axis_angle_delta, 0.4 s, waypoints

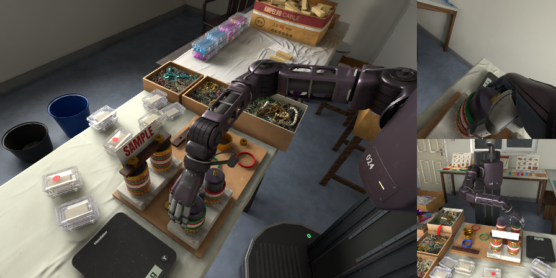R 514 44 120, -11 8 -99, 45 89 2, 69, tips 15 -1 104, 18 85 106, 4 75 105, -11 85 102, -23 84 88. Base. Camera 497 326 693, -1 -68 -73, -99 -7 8

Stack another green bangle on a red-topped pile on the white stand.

position: 0.0 0.0 0.0; gripper: 7.2; thumb: 0.0 -0.4 0.0; index: 0.0 0.2 -0.1; middle: 0.0 0.4 0.0; ring: 0.0 0.4 0.0; little: 0.0 0.2 -0.1
base: 0.0 0.0 0.0
